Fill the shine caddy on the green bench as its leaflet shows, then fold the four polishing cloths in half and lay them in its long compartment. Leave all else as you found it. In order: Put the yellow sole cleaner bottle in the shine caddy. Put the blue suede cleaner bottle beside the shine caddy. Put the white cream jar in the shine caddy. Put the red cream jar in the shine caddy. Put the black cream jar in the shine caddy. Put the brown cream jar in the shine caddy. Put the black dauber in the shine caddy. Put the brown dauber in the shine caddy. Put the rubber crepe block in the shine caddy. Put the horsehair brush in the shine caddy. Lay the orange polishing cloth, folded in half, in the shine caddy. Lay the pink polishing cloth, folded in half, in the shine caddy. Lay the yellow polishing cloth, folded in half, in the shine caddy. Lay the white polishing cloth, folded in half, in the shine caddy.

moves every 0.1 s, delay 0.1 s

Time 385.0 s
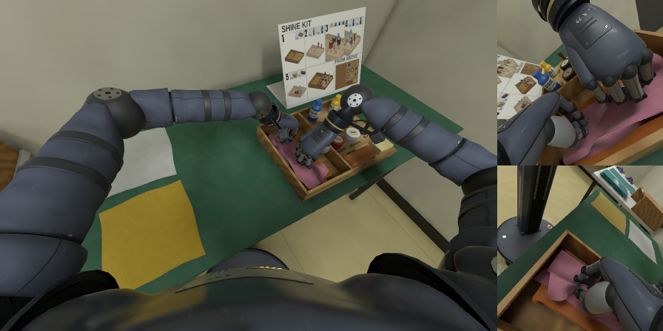C557 R551623330511599505411512456000t516551619i527556624m505558624r487555621l472556609e618576285 L532624355504600502411505455000t515459624i521447626m504447625r487451622l472449609e435559316 E497557

Rt505526483m500488495r500499500l500499500 Lt500495500i500507498m500505500
Lt500494499m500505500
Rr500499500 Li500503499m500503500
Rt505526483i492480491r500499500 Lt503477491i498512495m500504497
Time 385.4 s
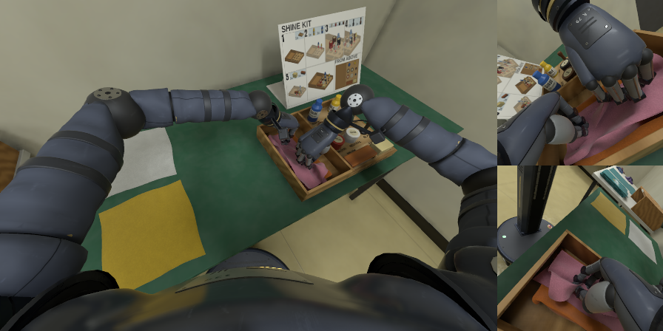C557 R551623330511599505411512456000t516552618i527556624m504558625r487554622l472555609e618576285 L532624355504600502411505455000t514459626i522451625m504451626r487453622l473451609e435559316 E497557

Rl501499500 Lt505461480i497520490m501509494
Rr500499500 Lt508453471i497526486m501511493
Rt505527482i493479490m501487494r500499500
Ri493478490r500499500l500499500 Lt508457473
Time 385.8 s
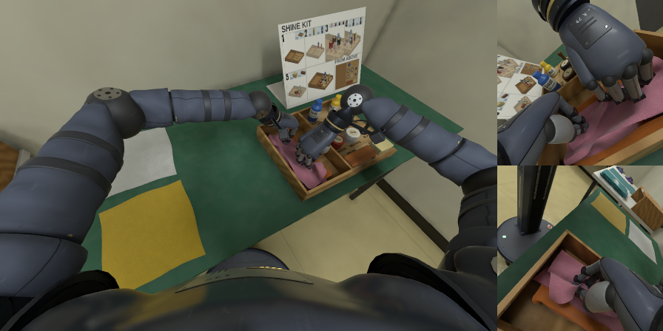C557 R551623330511599505411512456000t515552619i525557625m503558625r487553622l473554609e618576285 L532624355504600502411505455000t513452624i521451625m504450625r487453622l473451609e435559316 E497557

hold
Ri497476489
hold
R500497500 L500497500
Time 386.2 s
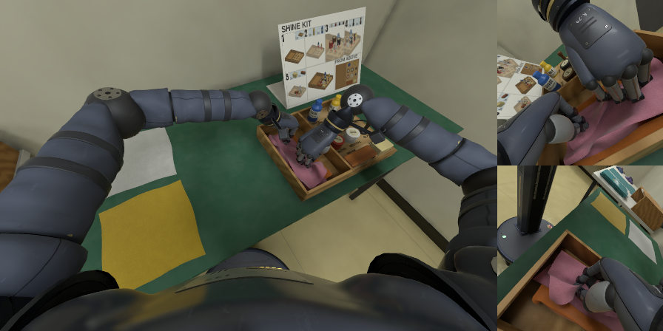C557 R551623330511599505411512456000t514552619i523558625m503558625r487552622l473554609e618576285 L532624355504600502411505455000t513451623i521451625m504450625r487453622l473451609e435559316 E497557

R500493499500500501500r500499500 L500493500
R499490499 L500490500
R499490499499500501500 L500489500
R499490499499500502500 L500489500
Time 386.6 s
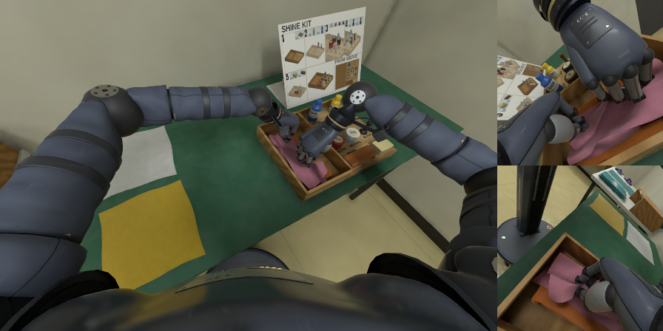C557 R550620330510599505411512456000t515552619i524558625m503558625r487551622l473554609e618576285 L532621355505600502411505455000t513451623i521451625m504450625r487453622l473451609e435558316 E497557

R500490500 L500490500
R500489499499500501500 L501490500
R499489499499500501500 L501489500
R499490499 L500489500e501491501
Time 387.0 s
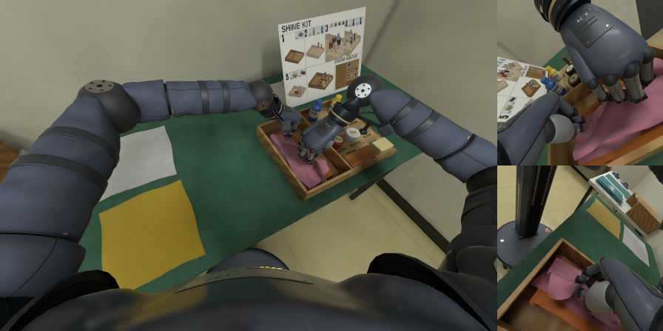C557 R550615330508600504411509455000t515552619i524558625m503558625r487551622l473554609e619574285 L533616355504600502411505455000t513451623i521451625m504450625r487453622l473451609e435555316 E497557

R499490500499500501500 L500489500t502506501i500499500m501500500r500496500l500496500
R500492500 L500492500i500498501m500499501
R500496500500500501500 L500496500t501503499m499500500
Lt501493496i500504498m499502499
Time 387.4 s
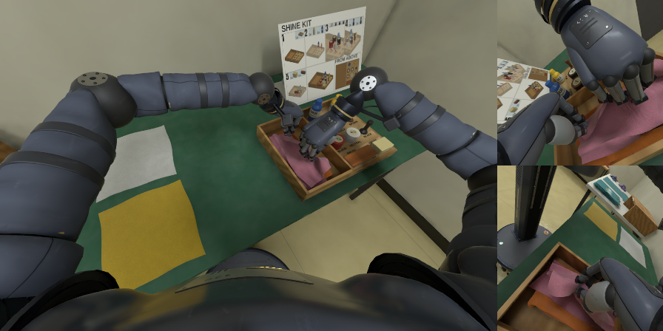C557 R550612330507600503411508455000t515552619i524558625m503558625r487551622l473554609e619573286 L533613355504600502411505455000t514457624i522448626m504449626r487450622l473448609e435552316 E497557

Lt501494497i500504498m500501499
Lt501497499i500502500
hold
hold
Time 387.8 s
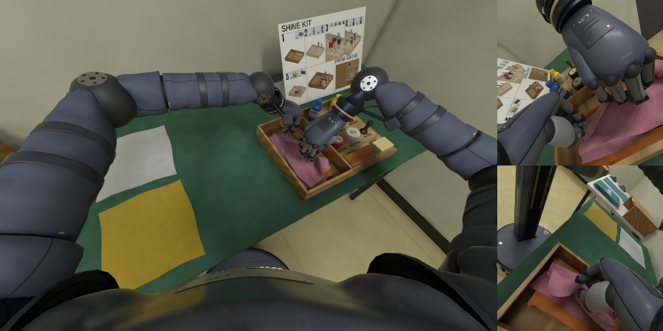C557 R550612330507600503411507455000t515552619i524558625m503558625r487551622l473554609e619573286 L533612355504600502411505455000t513456623i522449626m503449625r487449622l473447609e435552316 E497557

hold
Lm500501500
R500499500 Lt501498499i500501500m500500501l500499500
R500497500 L500499500t500506500i501494501m499493501r500493501l499493501
R499496499 L501498500t500518501i502484501m500487501r500485501l499484501
R499496499500500501500 Lt500523501i500478500m500480500r500482500l500481500
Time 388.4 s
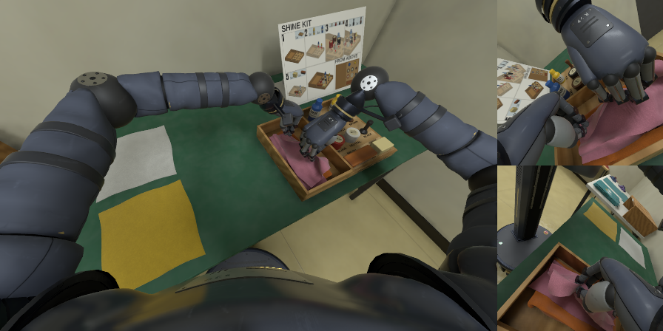C557 R550611330507600503411507455000t515552619i524558625m503558625r487551622l473554609e619573286 L533612355504600502411505455000t514457623i523448626m503448626r487447622l472445610e435552316 E497557

R499496500 L500498500i500482499m501483499r501488499l500489500
R500496500499500501500 L500498500t501509500i498490499r501491499l501492499
R500495500 L501498500
R499495500 L501498500i499500499m500499500
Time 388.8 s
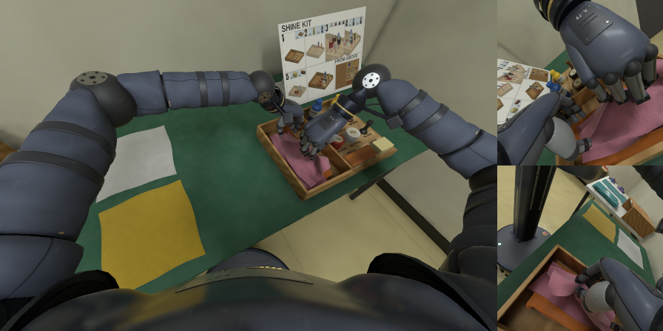C557 R550610330505600503411506455000t515552619i524558625m503558625r487551622l473554609e619573286 L533612355504600502411505455037t514479624i523427626m504427625r488430622l472428610e435552316 E497557

R499495499 Lt501500500i499501499l500498500
R499496499500500501500 L500498501l500499500
R499496500
R500496500 L501498500
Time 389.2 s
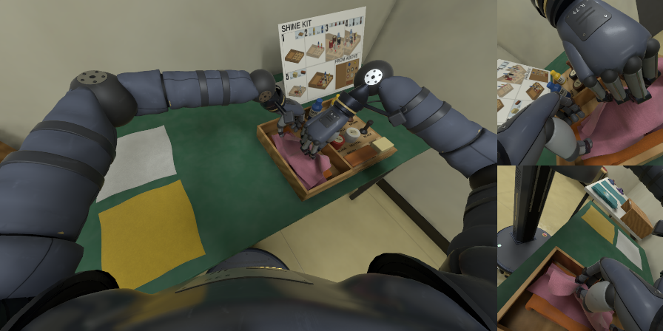C557 R549608329505600502411505455000t515552619i524558625m503558625r487551622l473554609e619573286 L533611355504600502411505455038t515480624i521427625m504426625r488427621l472424609e435551316 E497557

R500495499499500501500 L501498500
R499495499
R499496500 L500499500
L500499500
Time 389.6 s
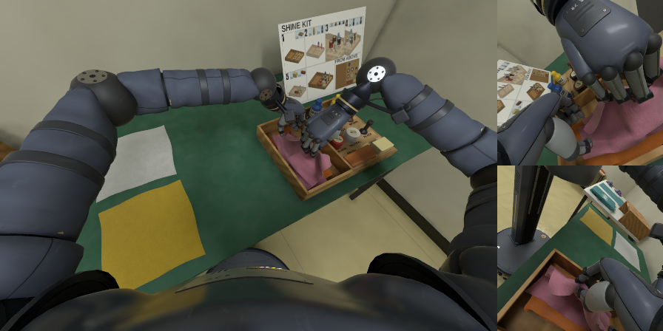C557 R549606329503600502411504455000t515552619i524558625m503558625r487551622l473554609e619572286 L534610355504600502411505455038t515480624i521427625m504426625r488427621l473424609e435551317 E497557

hold
hold
hold
L504503499
